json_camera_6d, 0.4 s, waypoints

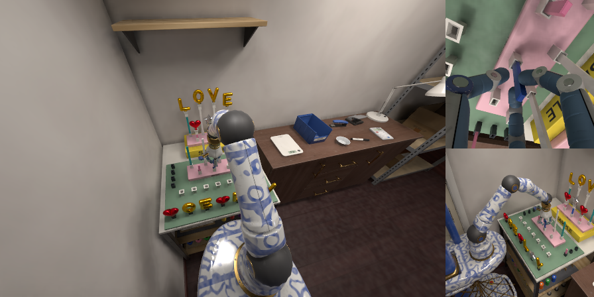R -53 80 887, -6 64 77, -22 -76 61, 16, tips 0 -23 146, 12 0 141, -12 1 141. Base. Head -14 45. Camera 813, 0 -71 -71
{"arm": {"position": [-0.053, 0.080, 0.887], "rotation": [-0.973, 0.132, -0.190, -0.223, -0.756, 0.615], "gripper": 0.016, "thumb": [0.000, -0.023, 0.146], "index": [0.012, 0.000, 0.141], "middle": [-0.012, 0.001, 0.141]}, "base": [0.000, 0.000, 0.000], "head": [-0.245, 0.787]}

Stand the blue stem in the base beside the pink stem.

{"arm": {"position": [-0.053, 0.074, 0.882], "rotation": [-0.973, 0.131, -0.190, -0.223, -0.755, 0.617], "gripper": 0.030, "thumb": [0.000, -0.028, 0.146], "index": [0.021, 0.008, 0.144], "middle": [-0.020, 0.009, 0.144]}, "base": [0.000, 0.000, 0.000], "head": [-0.245, 0.787]}
